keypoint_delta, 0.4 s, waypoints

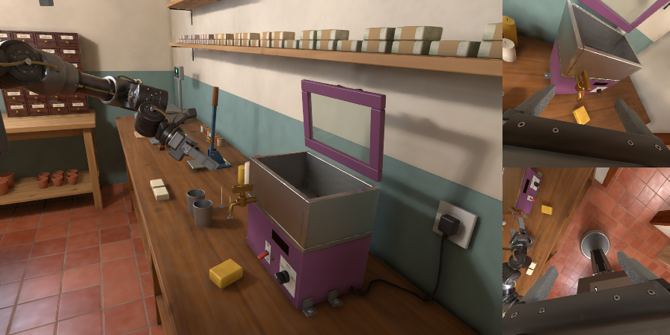R -350 -59 518, 0 100 0, -35 0 -94, 110. L -97 313 822, 82 54 -18, 2 -34 -94, 110. Camera 592, 1 36 93, 100 -3 0

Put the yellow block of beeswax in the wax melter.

R500500500 L472540447533487540483504527
